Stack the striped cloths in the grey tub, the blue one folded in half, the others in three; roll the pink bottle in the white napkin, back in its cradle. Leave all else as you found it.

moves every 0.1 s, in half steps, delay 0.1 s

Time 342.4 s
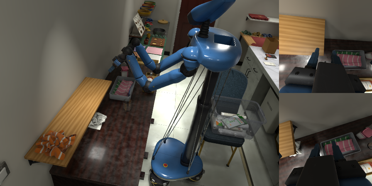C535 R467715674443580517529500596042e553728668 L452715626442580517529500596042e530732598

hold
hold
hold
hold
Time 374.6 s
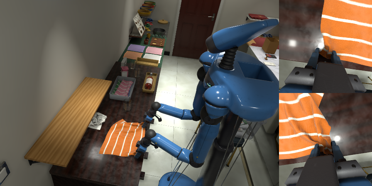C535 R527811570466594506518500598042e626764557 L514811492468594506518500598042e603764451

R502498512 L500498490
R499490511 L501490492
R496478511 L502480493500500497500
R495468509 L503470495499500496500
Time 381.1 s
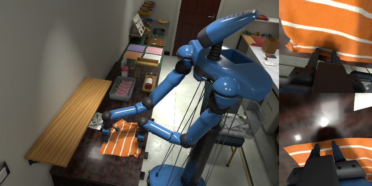C535 R456813527500600500516500599042e530742555 L521813517501600500516500599042e593759484

hold
L499504498
hold
R502508499499500498490 L499504498500500500490
R502508499499500498490 L499504498500500500490
R502508499502500499490 L499504498500500500490
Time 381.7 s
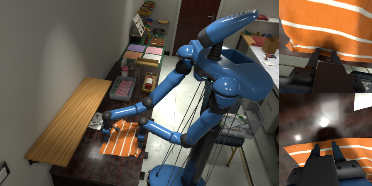C535 R457813527500600500516500599042e530741555 L521813517500600500516500599042e593759484

hold
R502508499499500498500
hold
R503508500499500498490 L499504498500500500490
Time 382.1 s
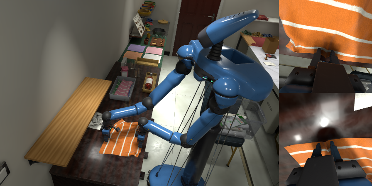C535 R456813527500600500516500599032e530741555 L521813517500600500516500599032e593760484

R502508499500500500490 L499504498500500500490
R502508499502500499490 L499504498500500500490
hold
R503508500499500498504
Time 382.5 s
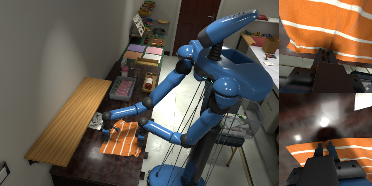C535 R457813527500600500516500599022e530741554 L521813517500600500516500599023e593760484

L499506498500500500504
R503508500500500500494 L499506498500500500493
L499504498
R500508500500500497490
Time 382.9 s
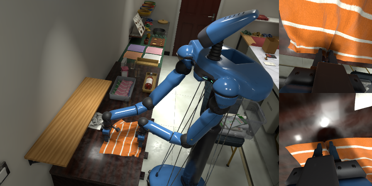C535 R457813527499600500516500599026e531742555 L521813517500600500516500599026e593760484

hold
hold
L499506498
R500510500500500500492 L499506498499500498493
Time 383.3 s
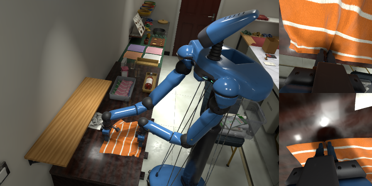C535 R457813527500600500516500599016e530741554 L521813517500600500516500599016e593760484

R500510500500500500492
R503510500500500500503
hold
R502510499500500497495 L499506498500500500495
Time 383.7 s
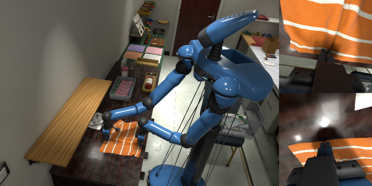C535 R456813527499600500516500599007e530741554 L521813517500600500516500599008e593759484

hold
R502508499 L500504497
R503508500500500500495 L500506497
hold
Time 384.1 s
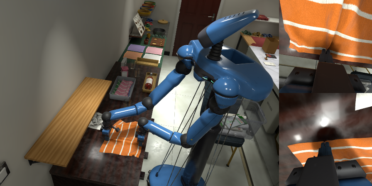C535 R456813526500600500516500599002e530741554 L521813517500600500516500599002e593760484

hold
R502510499 L500504497
hold
R502508499
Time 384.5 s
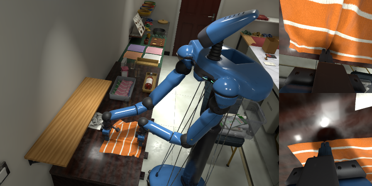C535 R456813526499600500516500599003e530741554 L521813517500600500516500599002e593760484

L499506498
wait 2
R500500497496502498500 L498496488496502501500
R501490494492506499500 L498488481491504502500
R501478494488508502500 L495478478488506502500
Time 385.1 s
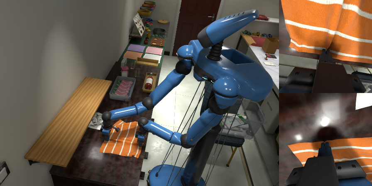C535 R456812526500600497518503598003e531742555 L520812514499600497518503598002e594760484

R501470494487508503500 L497472474486508501500
R502468496484508502500 L498468471484510502500
R502466496483508504500 L498468471484510502500
R501468494483510504500 L492466468484512505500
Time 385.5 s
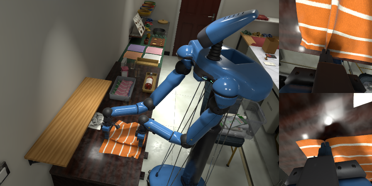C535 R457806525498599487523513596003e533744557 L520806509497599487524513596002e593760484

R501468494481514505500 L490466462482514507500
R501468494479516506500 L489466458479514506500
R501466494481518508500 L487466454478516507500
R500462497479520509500 L484464454476520509500
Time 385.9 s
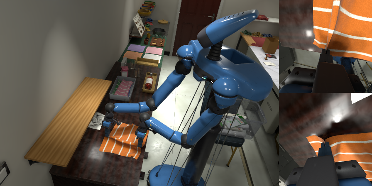C535 R457799524491596474533528590003e538748561 L517799501491596474532527591002e594760484

R500460497478520510500 L485462456478520510500
R500460497479520509500 L482458461479520509500
R499458498482520509500 L480456465480520511500
R498454501482520509500 L475454469483520511500
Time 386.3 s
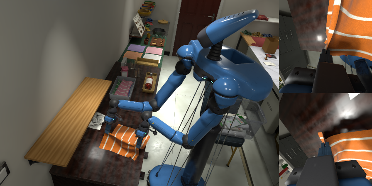C535 R457790523479590461543544579003e544753565 L514790491480590462543544579002e595760483

R501450504485518510500 L476450473483520511500
R502446509486518511500 L476444476483518511500
R500442513486520511500 L474440477483518511500
R500438516485520510500 L473438478486520511500
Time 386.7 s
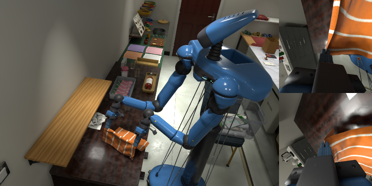C535 R457779524466583455550556566003e550756567 L508778485466583455550556566002e596761482

R501438517488518510500 L471438482488520510500
R498438517490518510500 L469438484489518509500
R498438517492520509500 L469438487492518509500
R499440518495520507500 L468440492495520509500
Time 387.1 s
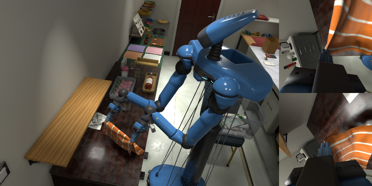C535 R456765528453575454554566553003e553757569 L502764481454576454554565553002e594760483

R498440520497518505500 L468438495495520507500
R496436521497518505500 L466438496497518505500
R497436522497518505500 L463436499497518505500
R497438522497518505500 L463438502497518505500
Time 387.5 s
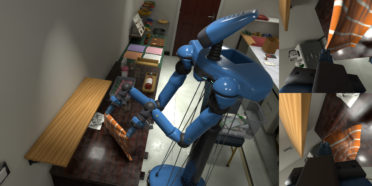C535 R456751533444572459558570542003e552757569 L494751480444572459558570542002e588758483

R496440524497516505500 L463440502497518505500
R496444521495514504500 L467444501497516505500
R497448518497514502500 L470448501497514505500
R498452517498514504500 L471450502498512504500
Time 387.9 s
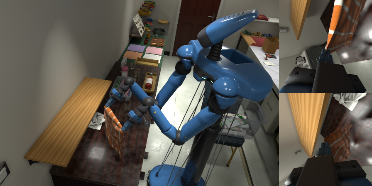C535 R455737538436568465561573532003e547754569 L485736480436568465560573532002e577753485

R498454514498512504500 L474454503497512502500
R497456512498512501500 L475456504497512502500
R497456512498512501500 L475456504500512503500
R497458512500510503500 L477458503500510503500
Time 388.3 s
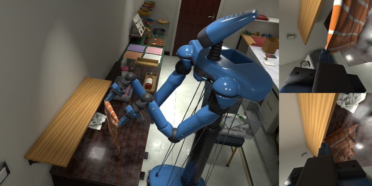C535 R455728541432567469562574526003e543752568 L480728481432567470561574526002e571750485

R497462512501510502500 L477462503500510503500
R499466511501510502500 L480466503500510500500
R500468510498508501500 L483470504500508500500
R501476507498506501500 L485474504500506503500
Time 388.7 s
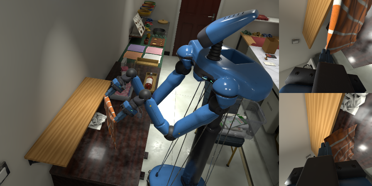C535 R454719544429566475563575521003e537749566 L475719482429566475563575521002e563744485

R499480506501504502500 L490480503500504503500
L496488501
R501496502500502500500 L500496500500502500500
L500500500
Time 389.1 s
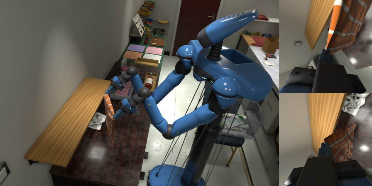C535 R454717544428566477563575520003e535747566 L473716482428565477562576520002e561743485

hold
hold
R500500500
hold
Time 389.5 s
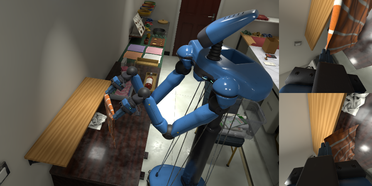C535 R454717544428566477563575520003e535747566 L473716482428566477563576520002e561743485

B499496495
B496488487
B493478477
B490469469
